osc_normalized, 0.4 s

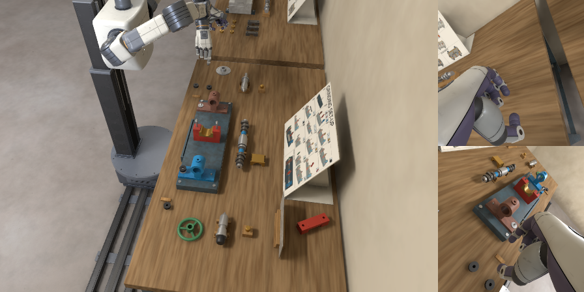R 433 -28 187, 0 0 -100, 25 -97 0, 25, tips 15 19 124, 15 75 126, 6 43 74, -10 40 66, -22 39 60. L 430 345 130, 0 -1 -100, -94 -34 1, 19, tips 17 -23 107, 17 -71 108, 6 -43 75, -10 -40 66, -21 -39 59. Base. Camera 690 -1452 1145, -10 67 -74, 99 14 0

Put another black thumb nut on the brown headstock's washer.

[0.000, 0.000, 0.000, 0.000, 0.000, 0.000, 0.47, 0.000, 0.000, 0.000, 0.000, 0.000, 0.000, 0.000, 0.000, 0.000, 0.000, 0.000, 0.000, 0.000, 0.000, 0.000, 0.000, 0.000, 0.000, 0.000, 0.000, 0.000, 0.60, 0.000, 0.000, 0.000, 0.000, 0.000, 0.000, 0.000, 0.000, 0.000, 0.000, 0.000, 0.000, 0.000, 0.000, 0.000, 0.000, 0.061, 0.000]
